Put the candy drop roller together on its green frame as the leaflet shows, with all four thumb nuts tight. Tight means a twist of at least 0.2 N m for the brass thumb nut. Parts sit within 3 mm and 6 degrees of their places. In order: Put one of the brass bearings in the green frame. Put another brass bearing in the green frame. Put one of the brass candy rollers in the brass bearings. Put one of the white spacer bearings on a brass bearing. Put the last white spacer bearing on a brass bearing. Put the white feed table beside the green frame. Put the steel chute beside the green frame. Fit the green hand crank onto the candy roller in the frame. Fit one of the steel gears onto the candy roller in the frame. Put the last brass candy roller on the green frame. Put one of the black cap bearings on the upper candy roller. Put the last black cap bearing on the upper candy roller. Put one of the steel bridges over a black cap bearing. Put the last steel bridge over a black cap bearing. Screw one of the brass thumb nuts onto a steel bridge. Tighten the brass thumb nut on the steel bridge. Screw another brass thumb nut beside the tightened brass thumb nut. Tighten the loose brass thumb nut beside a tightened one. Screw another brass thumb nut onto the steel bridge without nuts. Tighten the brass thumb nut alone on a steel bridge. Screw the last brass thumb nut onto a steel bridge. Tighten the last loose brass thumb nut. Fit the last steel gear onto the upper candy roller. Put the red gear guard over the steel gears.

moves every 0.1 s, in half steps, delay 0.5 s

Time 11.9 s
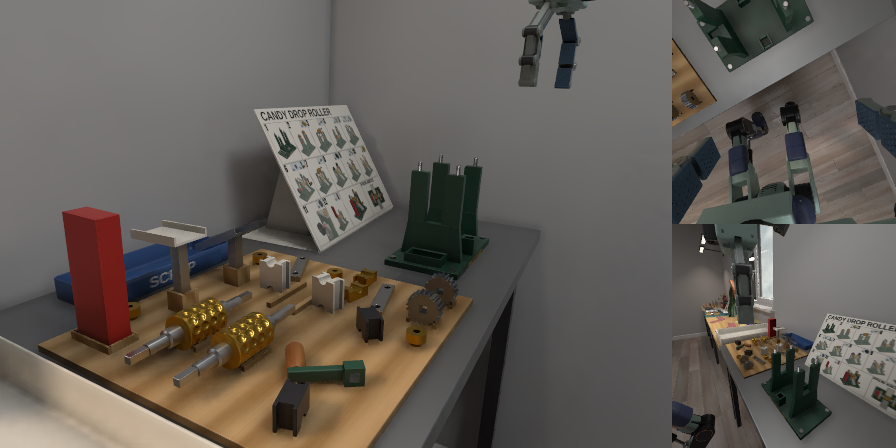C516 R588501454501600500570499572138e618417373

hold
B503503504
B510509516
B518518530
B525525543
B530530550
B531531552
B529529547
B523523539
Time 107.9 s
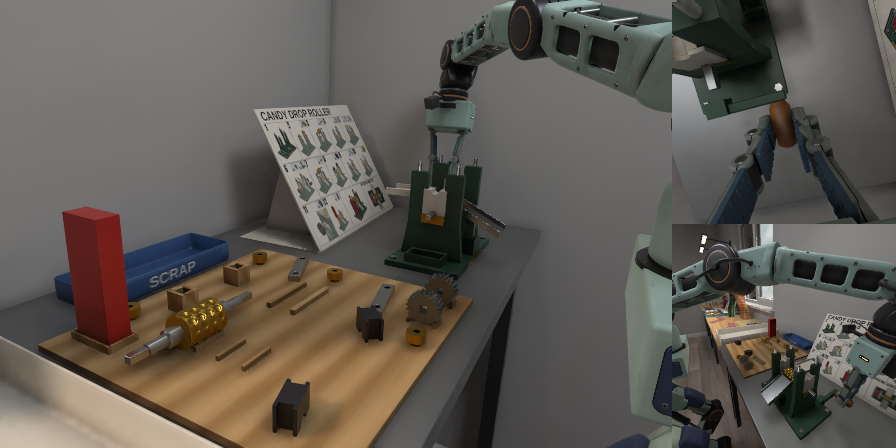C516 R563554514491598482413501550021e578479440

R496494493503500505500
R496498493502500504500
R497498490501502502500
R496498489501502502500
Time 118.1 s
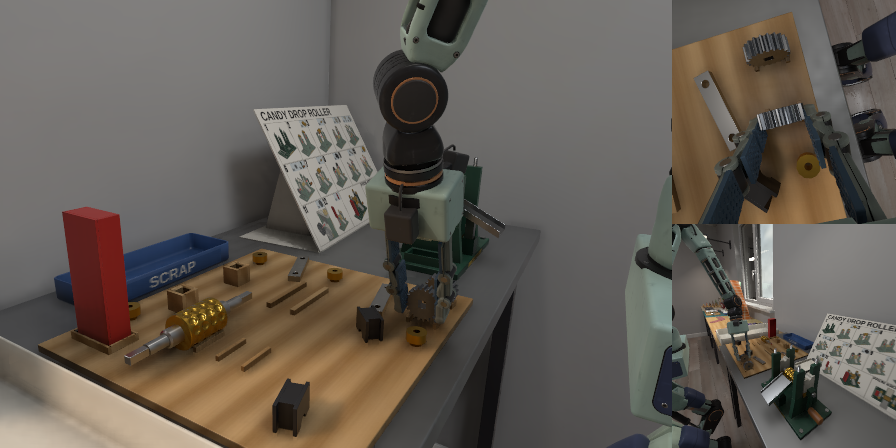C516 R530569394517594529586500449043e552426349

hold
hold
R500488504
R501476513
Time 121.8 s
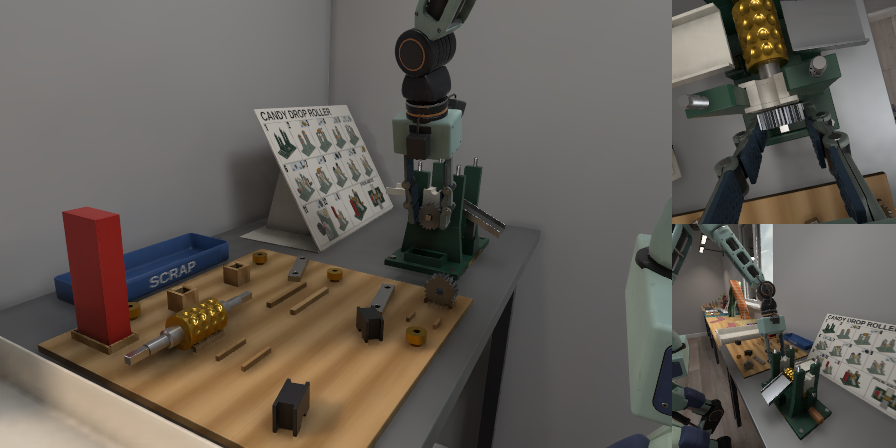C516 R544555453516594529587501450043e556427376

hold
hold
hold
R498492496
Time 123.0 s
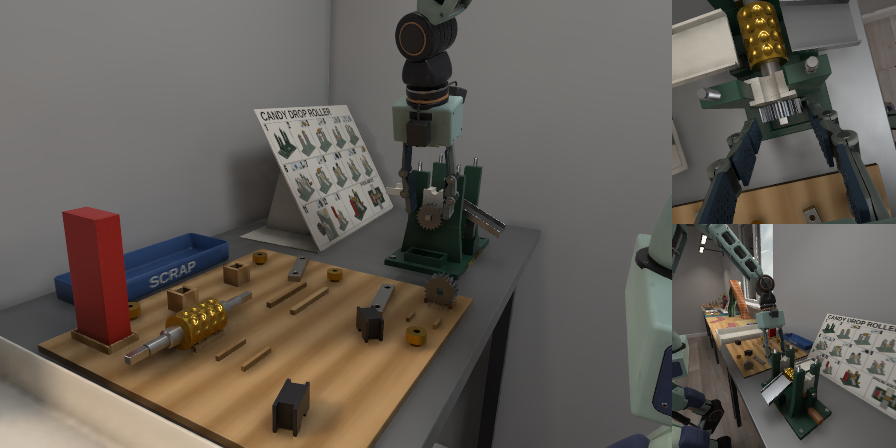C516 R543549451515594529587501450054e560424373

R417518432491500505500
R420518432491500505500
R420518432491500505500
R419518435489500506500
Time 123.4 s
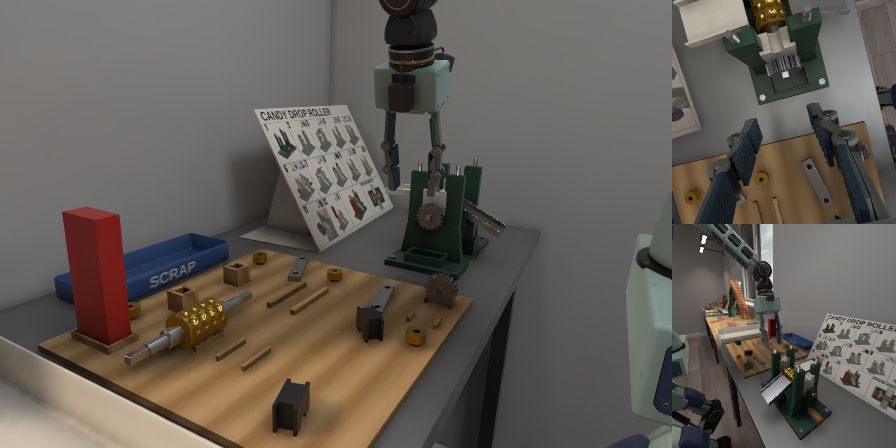C516 R532538440513596525587501450054e567420367

R418518433489500506500
R420518432491500505500
R420518432491500505500
R421516434491498505500
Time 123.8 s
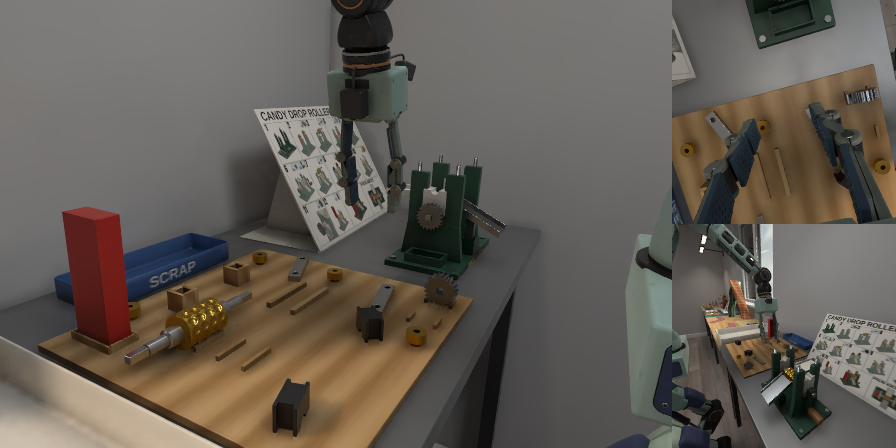C516 R514542426511597520586501450058e560423364

R421516434489498506500
R420518432489500506500
R419518435492500507500
R422516438492500507500
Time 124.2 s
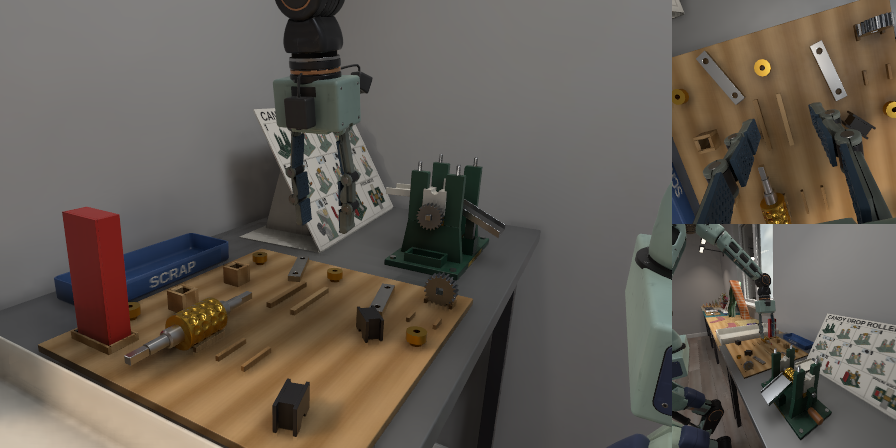C516 R496546411508599513586500449058e552426362

R428516439491500505500
R441520450493500504500
R454524461496500505500
R471522477496500505500
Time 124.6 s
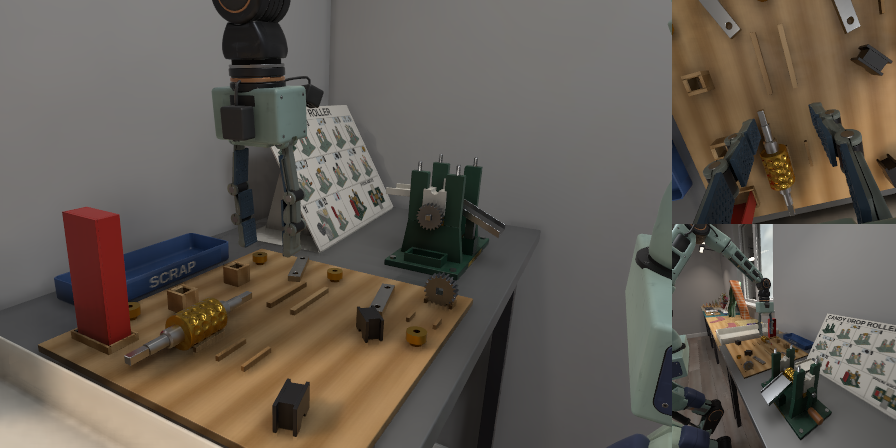C516 R478550396505600506586499450058e543432361

R485518490
R495510498
hold
hold
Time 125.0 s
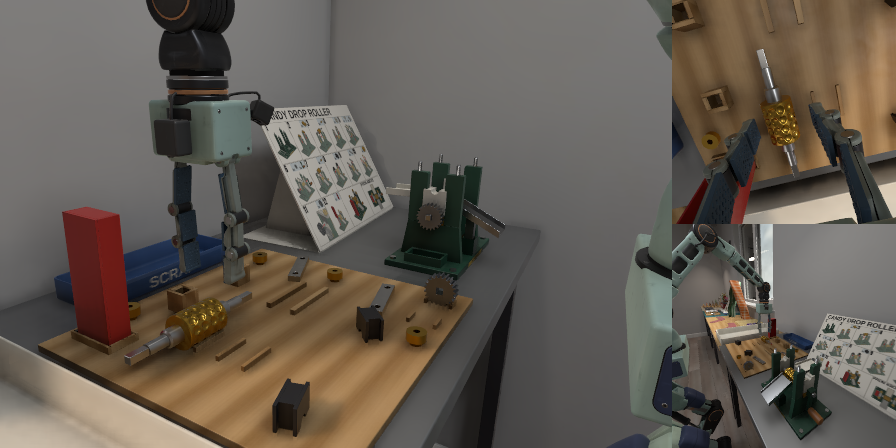C516 R464554384502600501586499450058e534438358

R502510504
R502520504501500502500
R502536504
R501546502
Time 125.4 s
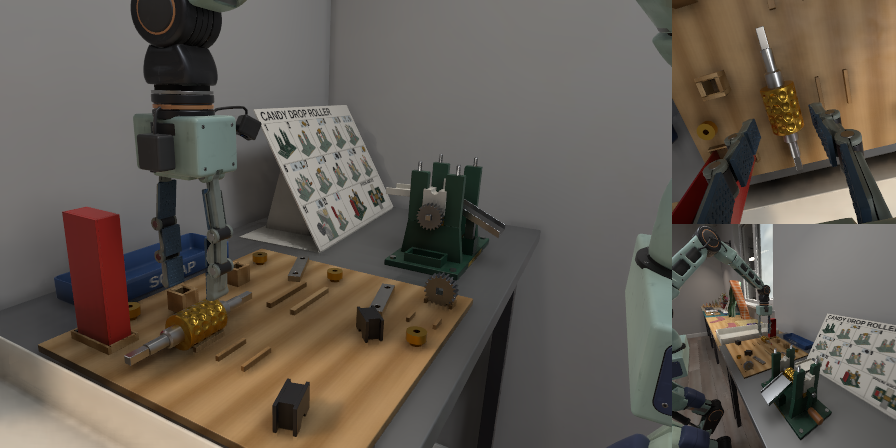C516 R461557382501600500587499450058e531441358

R499546503
R499538503
R500526500
R500518500
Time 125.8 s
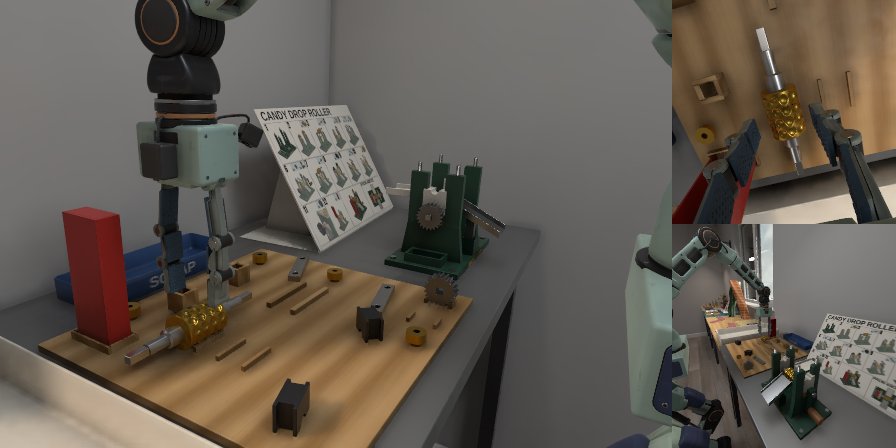C516 R461560383500600500587500450058e530442358

hold
R502502499
R502500499500500500474
hold
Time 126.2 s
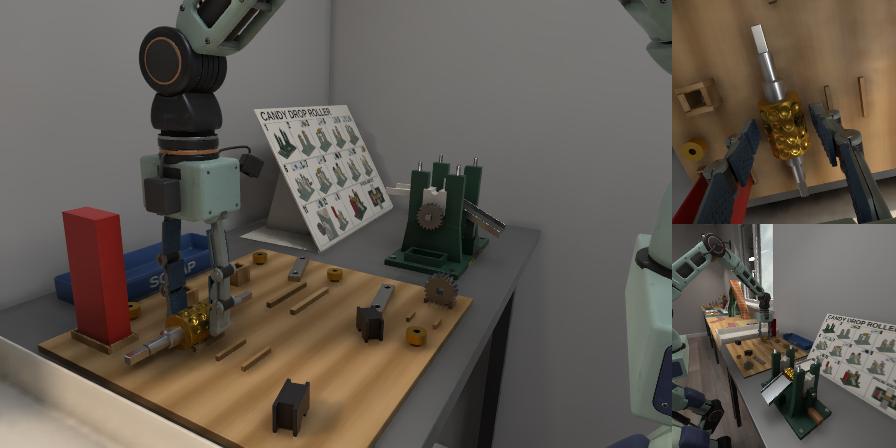C516 R461569383500600500587500450058e527446359

hold
hold
R500500500
hold
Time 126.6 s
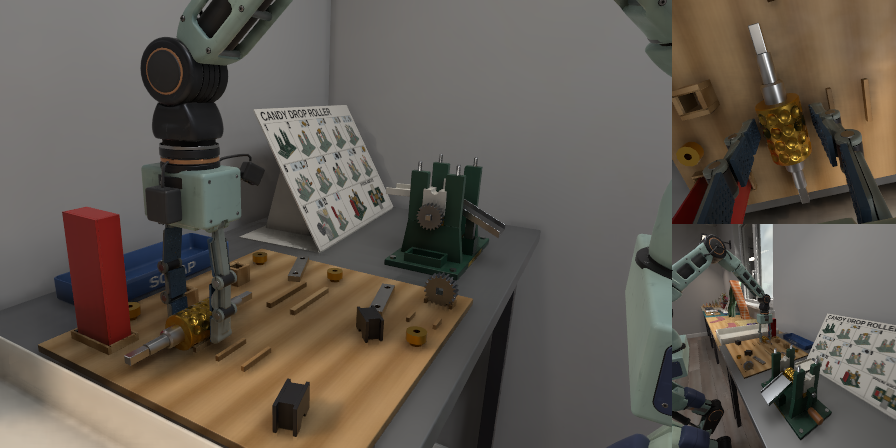C516 R461571383500600500587500450058e526447359

R500498500
R500492500
R500480500
R500464500
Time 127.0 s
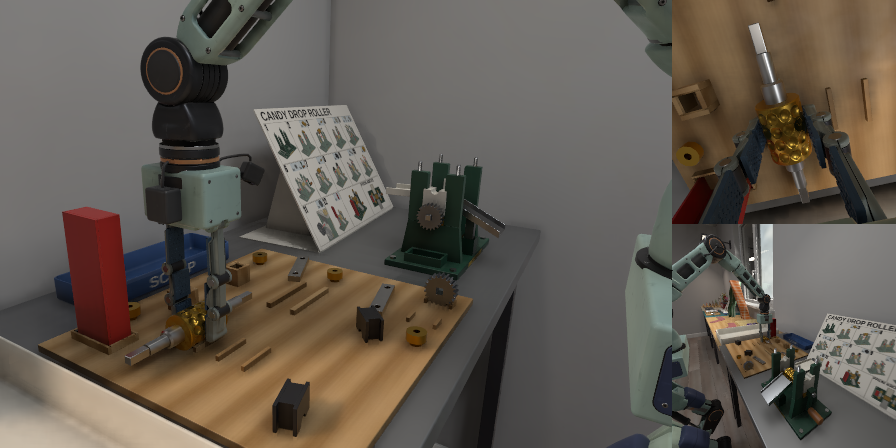C516 R461571383500600500587500450043e526447359

R498452501
R498454501
R500466500
hold
R500492500
hold
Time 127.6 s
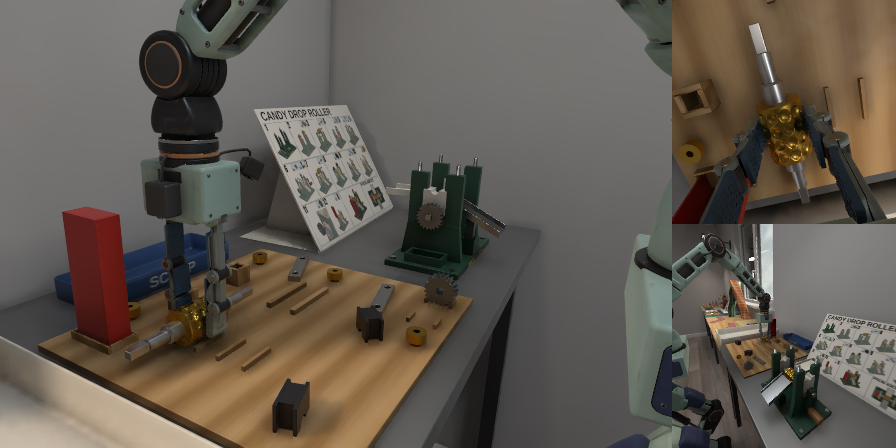C516 R461568383500600500587500450043e527445359

hold
R507484505
R517476514
R534466534
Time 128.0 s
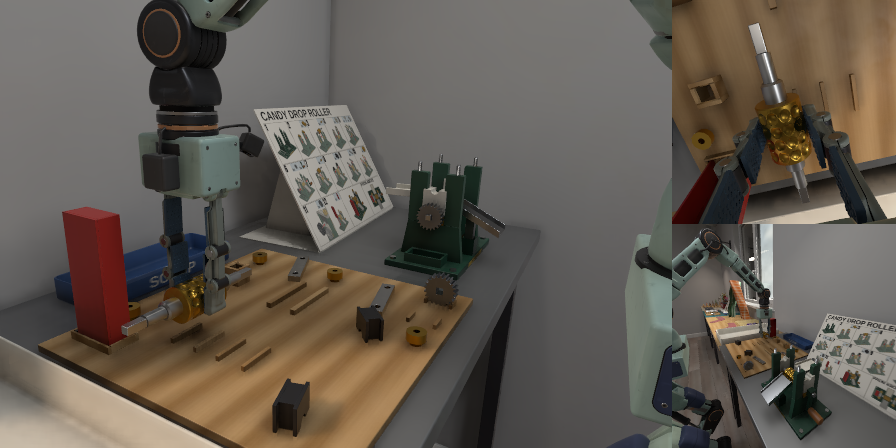C516 R461562383500600500587500450043e529443359

R552460549
R563454561
R571452566
R575454571500500500500
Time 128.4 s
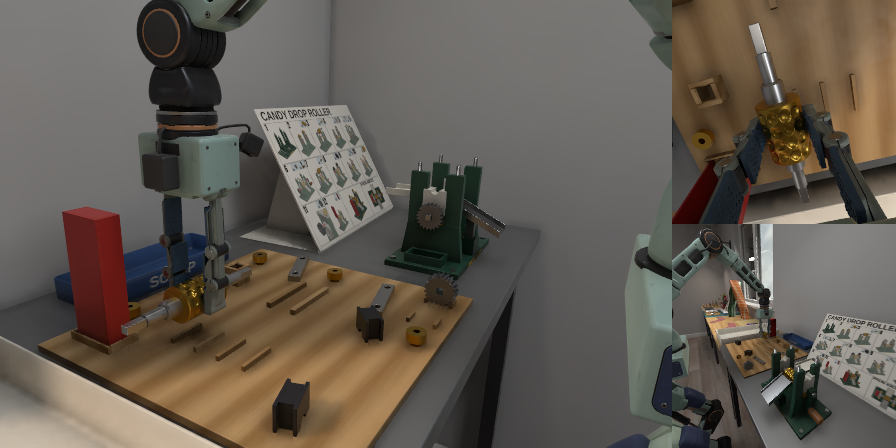C516 R461562383500600500587500450043e530442359

R575456571
R573456572500500500500
R572458570
R572458570501500502500
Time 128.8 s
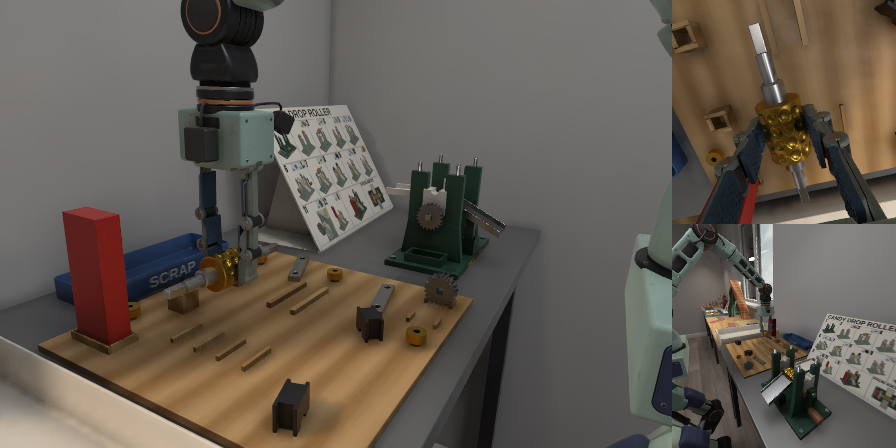C516 R471555393500600500587500450043e538435362

R572458570
R575456571
R573456572
R572456570
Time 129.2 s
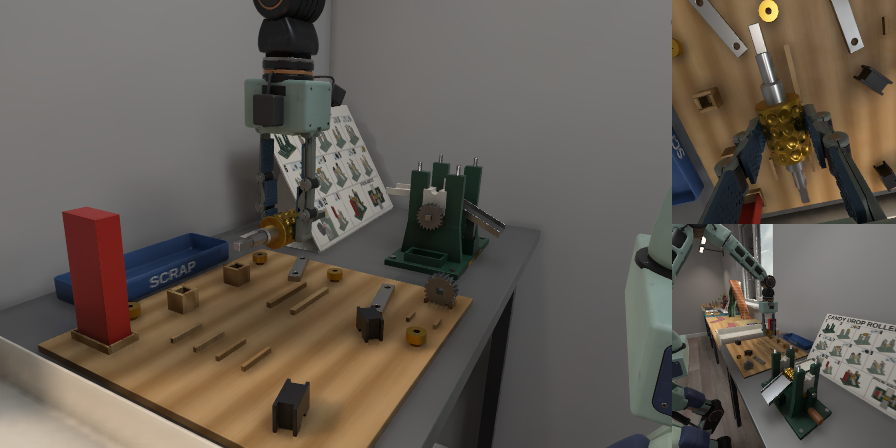C516 R487546408499600500587501450043e549428367

R572458570
R572458570
R572458570
R572456570501500502500
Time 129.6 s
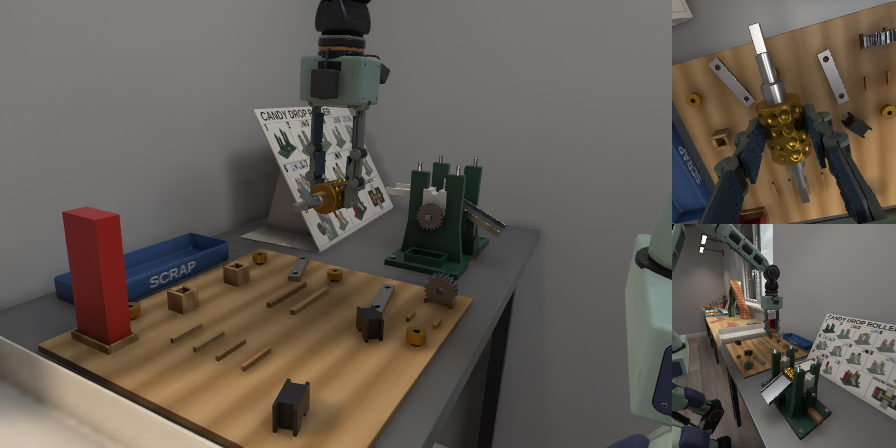C516 R504538424498600500587502450043e559424371

R572456570
R574460569
R572464570502500499500
R570474569
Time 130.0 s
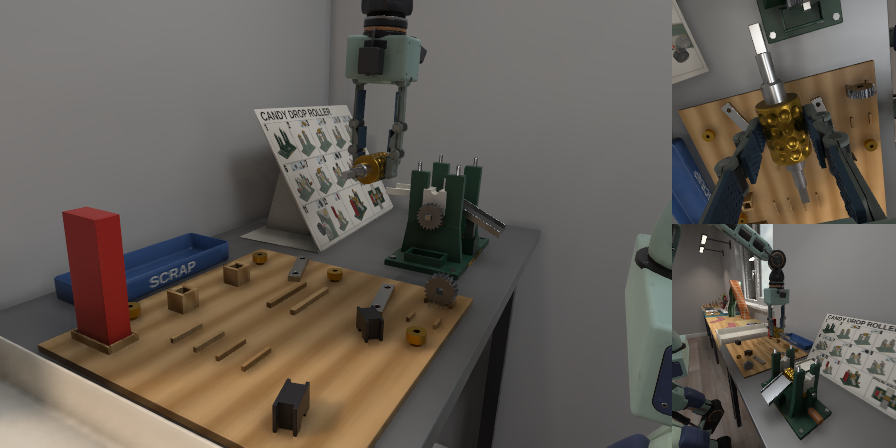C516 R520530439498600500587501450043e566422374

R567490564
R560512556503500501500
R550530546
R536544533
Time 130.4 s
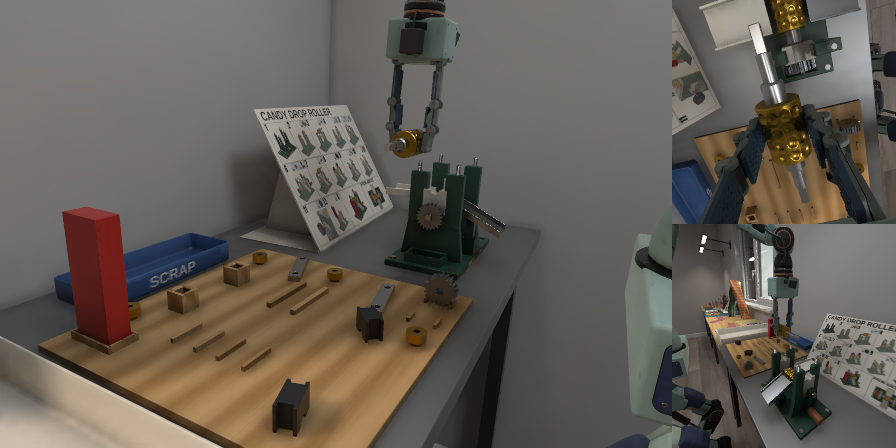C516 R536522454497600500587502450043e570422378

R520550521
R512552509
R507546505
R504532503
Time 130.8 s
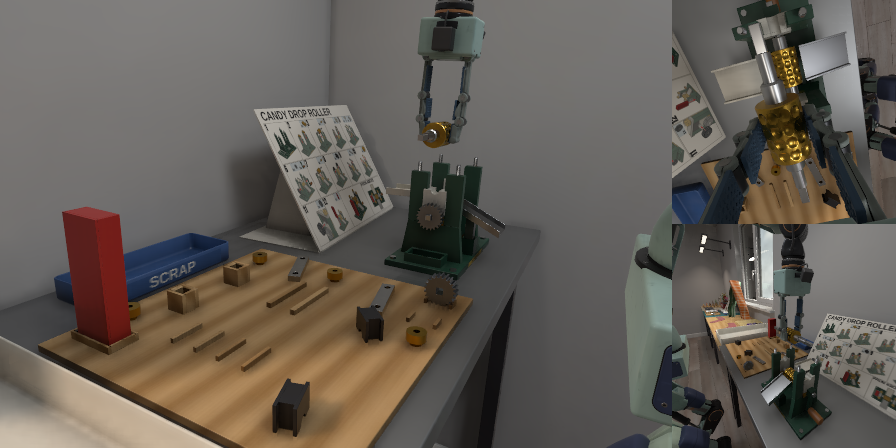C516 R550521468497600500587503450043e570424386

R502518499
R502504499
hold
hold
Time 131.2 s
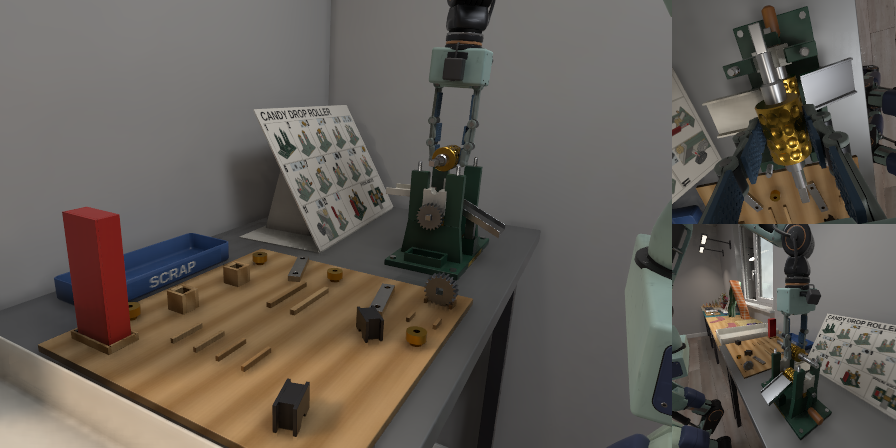C516 R556533474497600501587503450043e568428393

hold
hold
R500500500
R500506500
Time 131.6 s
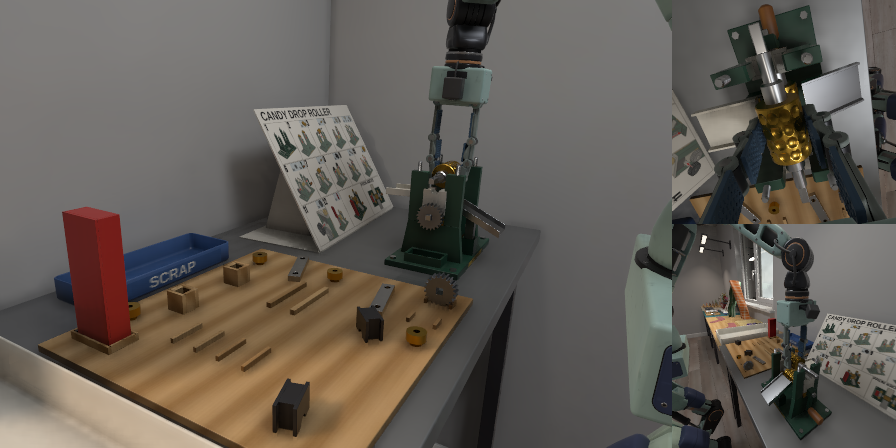C516 R556539474497600501587503450043e567430395

R500510500
R500510500
R499510498
R499506498
hold
R502500499500500500514
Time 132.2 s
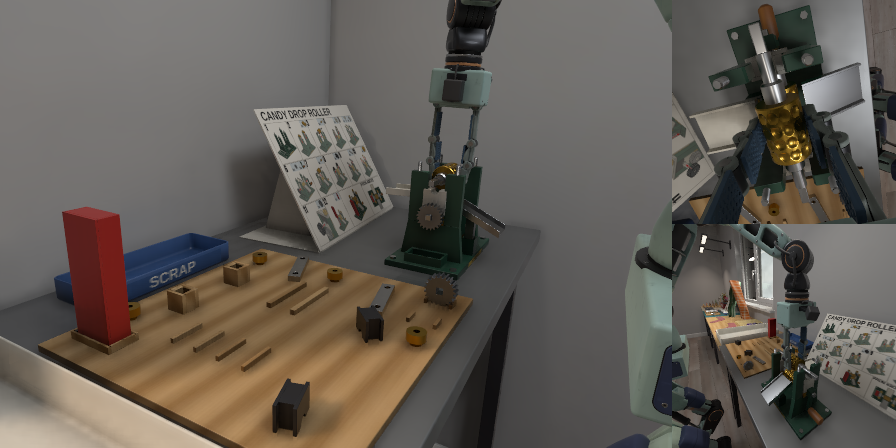C516 R556541474497600501587503450043e566430396

R502500499500500500510
hold
hold
R499502498
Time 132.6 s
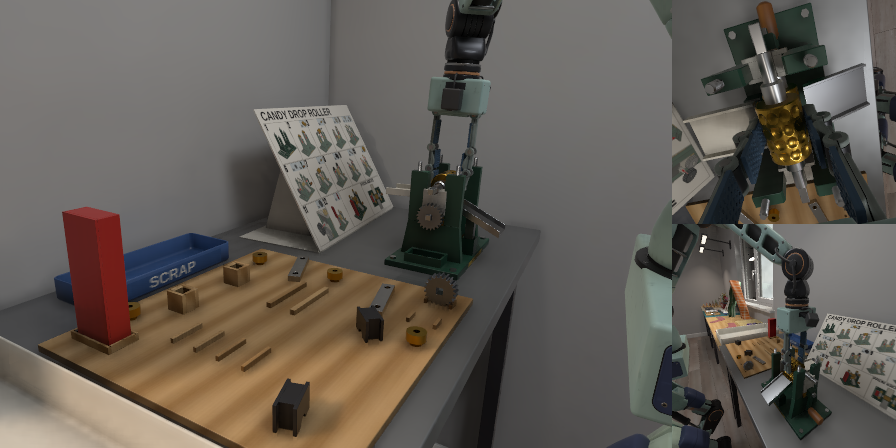C516 R556544474497600501587503450043e566431397

hold
hold
hold
R500488500
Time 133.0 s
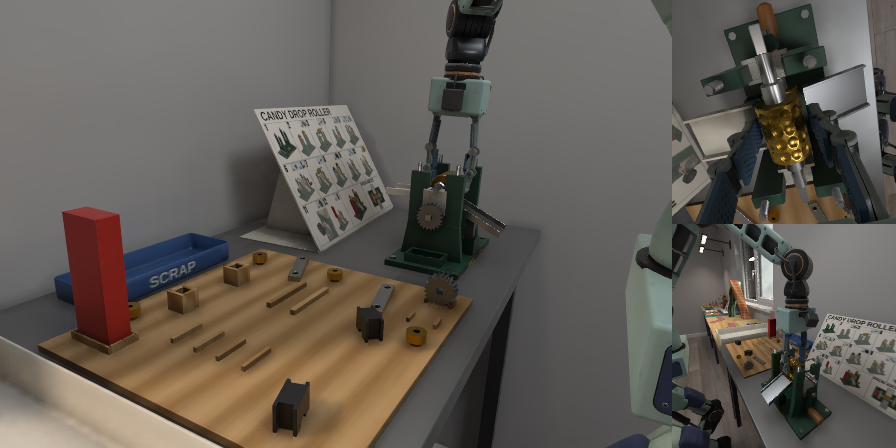C516 R556544474497600501587503450053e566431397

R499470498
R495446491500496500500
R492428482500492500500
R481422460500488500500
R470432437499484498500
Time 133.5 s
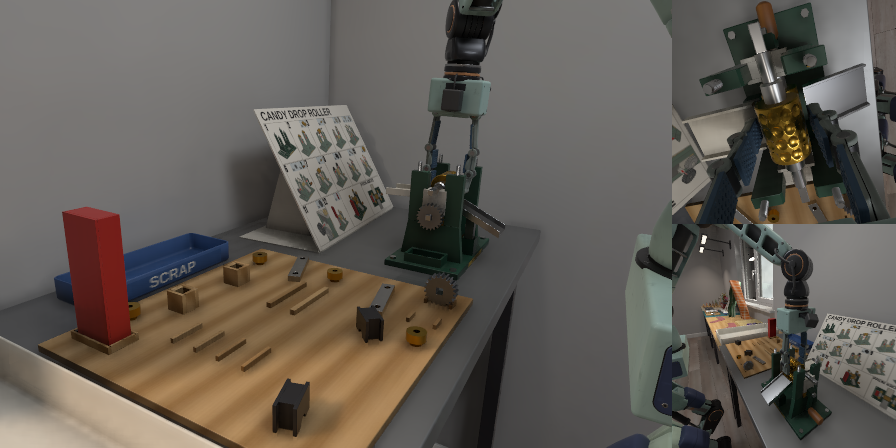C516 R556544474497600501587503450053e566431397

R459462417499480498500
R454490409499476498484
R453514405499476498500
R455526406499478498500
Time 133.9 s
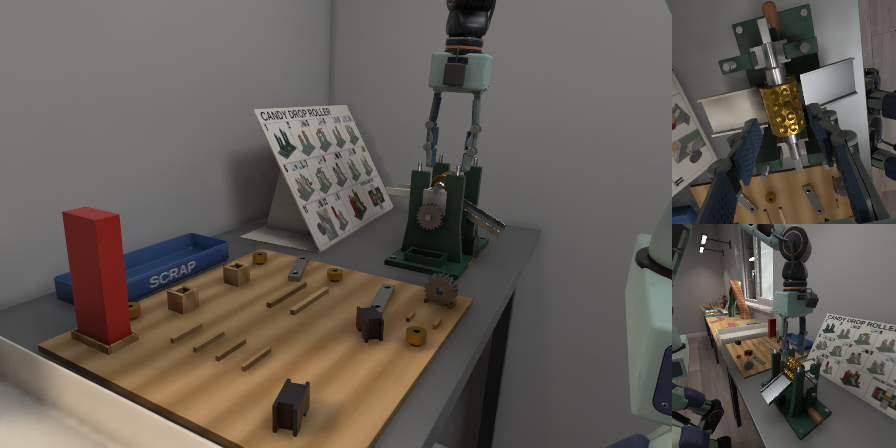C516 R555531471497600502589503454053e568427392

R455532406497478499500
R456532408497478499500
R454534407497478499500
R454534409499478498500
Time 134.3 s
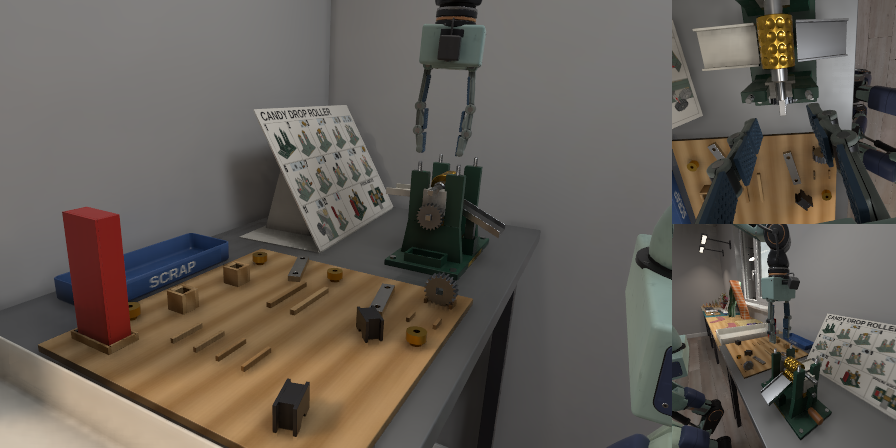C516 R546525453498600502595502469051e574421378

R456534408499478498500
R456532408498480501500
R457534409498480501500
R457536414497480499500
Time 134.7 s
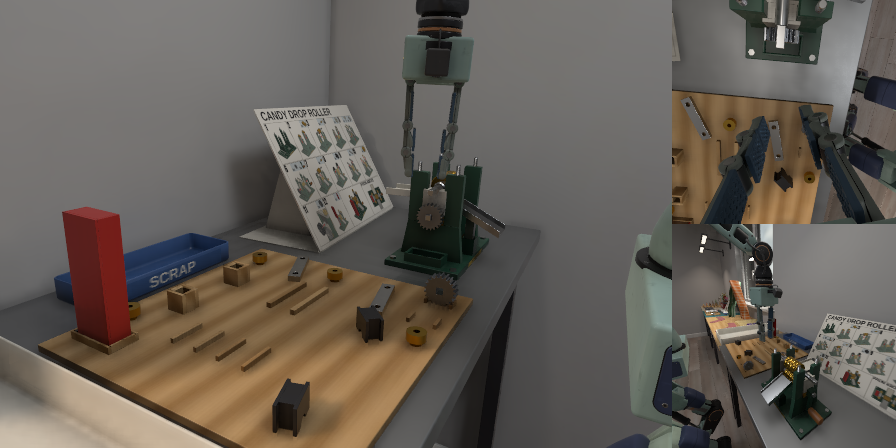C516 R536532433499600501599501485037e578418369

R460540419497480499500
R464542426498482501500
R469546435498484501500
R475548445498486501500
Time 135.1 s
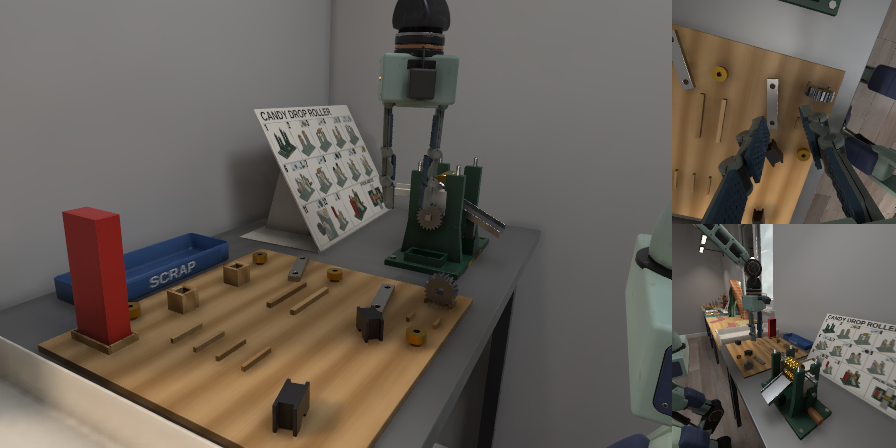C516 R526539413500600501600500501037e579417365

R481550460500490500500
R487548473500494500500
R492538486498496501500
R497524495
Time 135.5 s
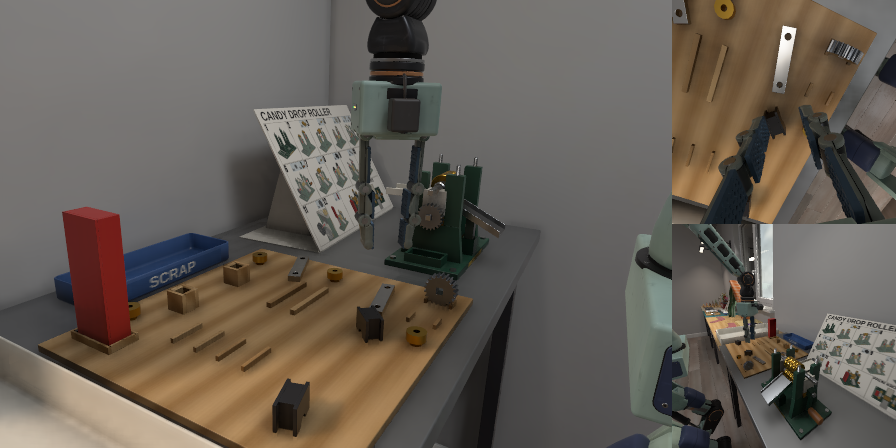C516 R518548396500600500599500516037e574418364

R500510500
hold
R500500500
hold
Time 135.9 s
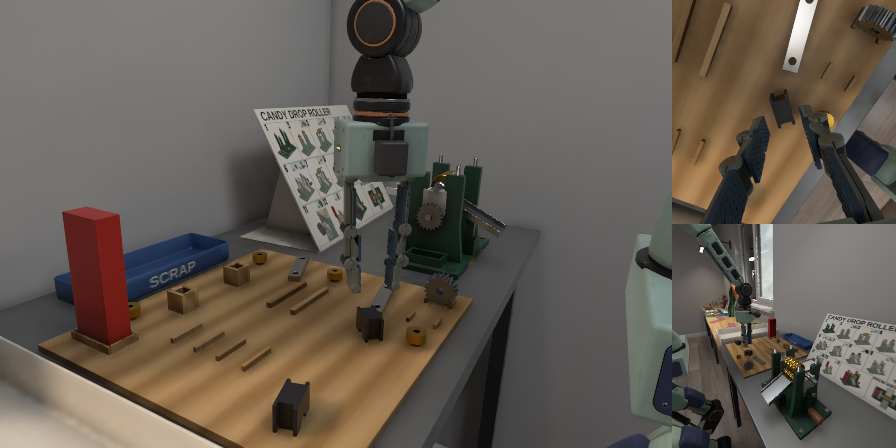C516 R514559388501600500597499522037e565421364

R500502500
R501510502
R499520503501498502500
R499530503
R501536502
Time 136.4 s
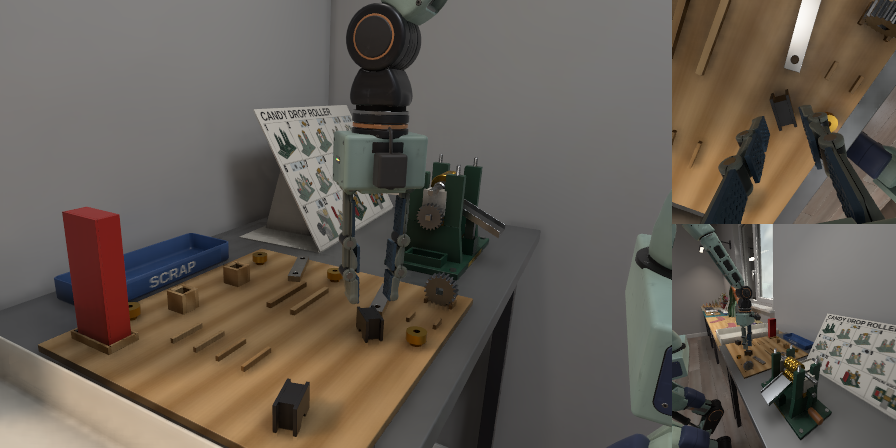C516 R513561388500600500597500523037e562422365

R500530500
R500518500
R500508500
hold
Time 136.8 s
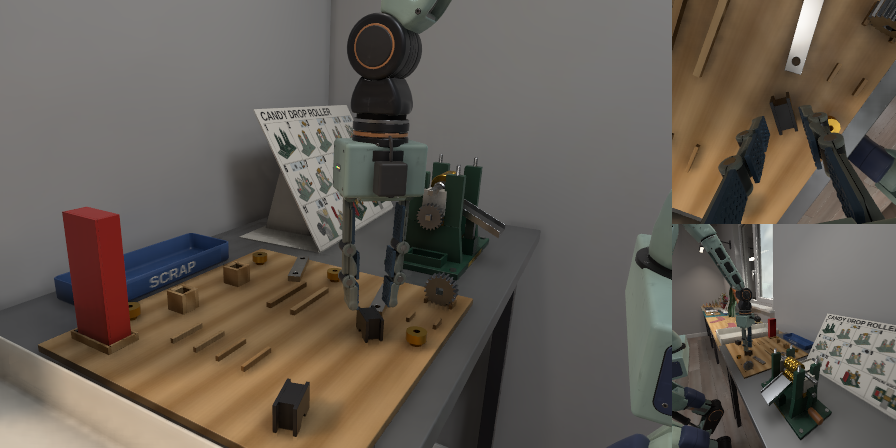C516 R513564388499600500597501523037e561423366

hold
R500500500500500500475
hold
hold
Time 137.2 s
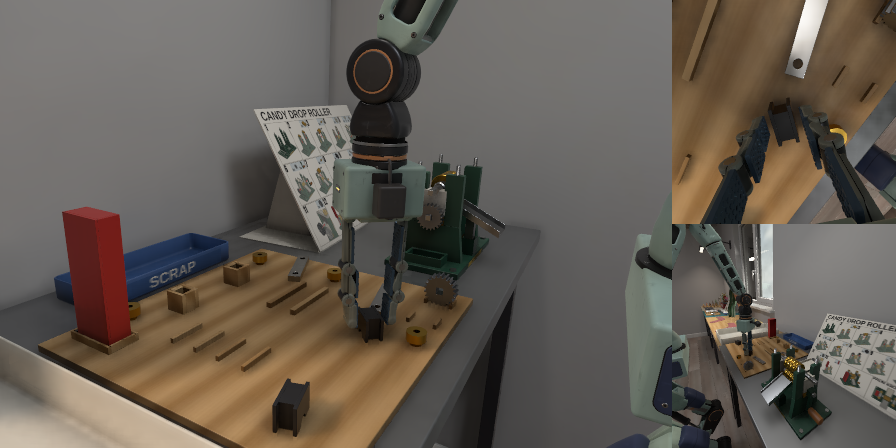C516 R513570388500600500597500524037e556425368

hold
R498498501
R498490501
R500482500
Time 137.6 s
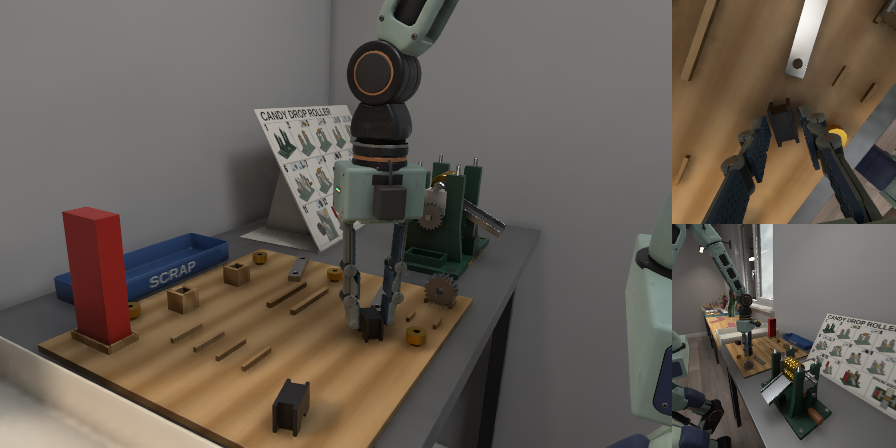C516 R513570388500600500597500524029e555425368

R502470499
R500462500
R500468500
R500480500
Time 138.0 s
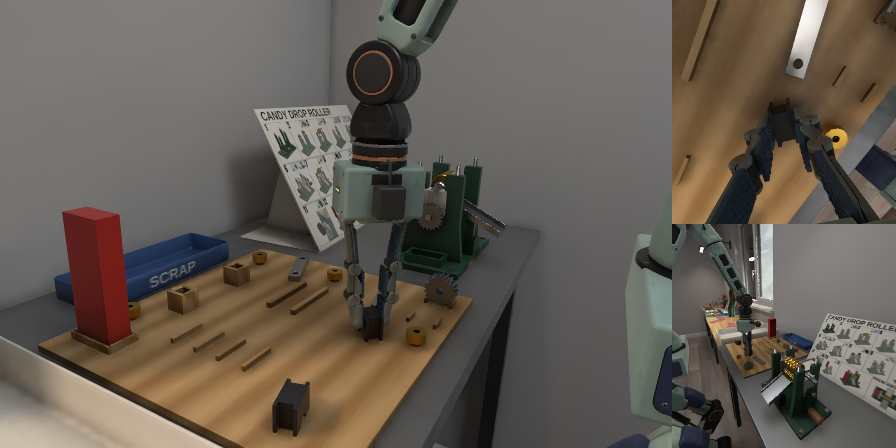C516 R513570388500600500597500524023e555425368

R500492500
hold
R500500500
hold
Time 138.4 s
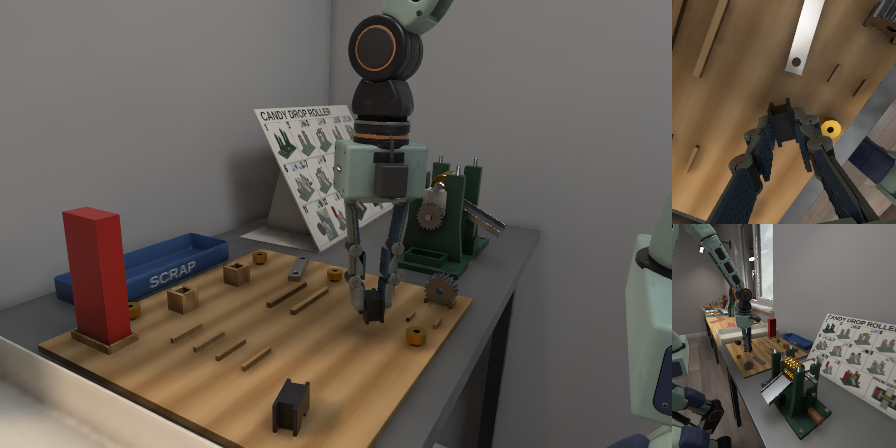C516 R513563388499600500597501523023e560423366

R500498500
R502488504500498500500
R505476509500496500500
R514462526500492500500
R524450548500486500500
R533446569499482498500
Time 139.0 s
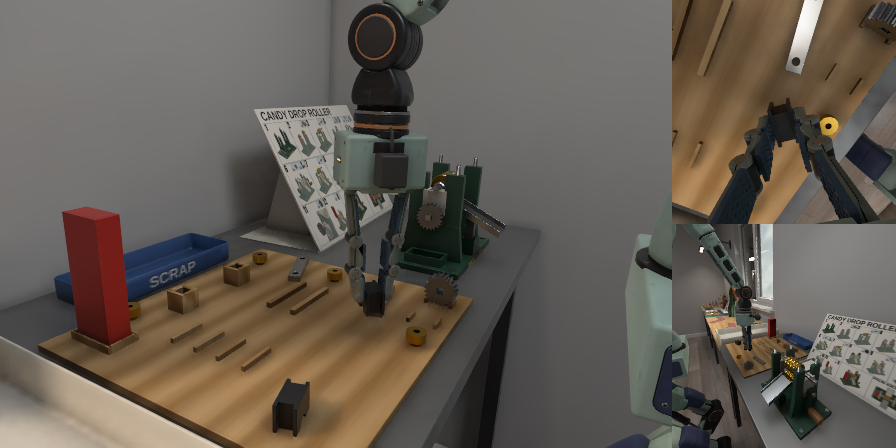C516 R513561388500600500597500523023e563422365

R539448579499480498500
R541454583500480500500
R544456588502480499500
R545460587502480499500
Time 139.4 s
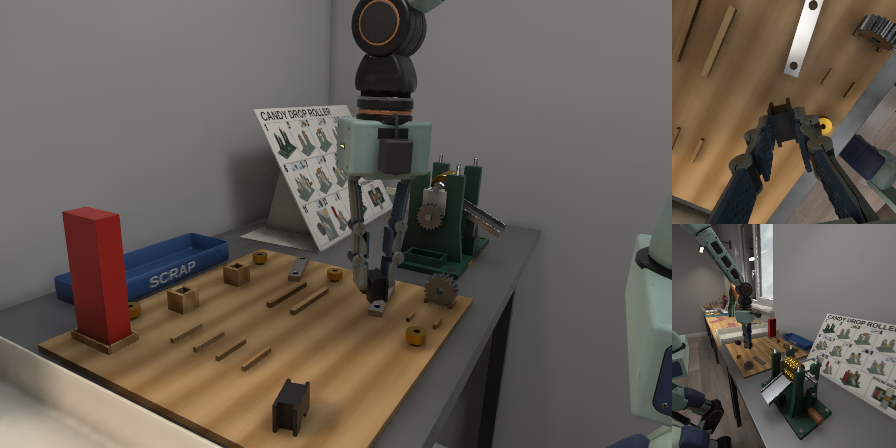C516 R515556391499600500596500527023e567420365

R544460588502480499500
R544460588502480499500
R544460588502480499500
R543460591502480499500
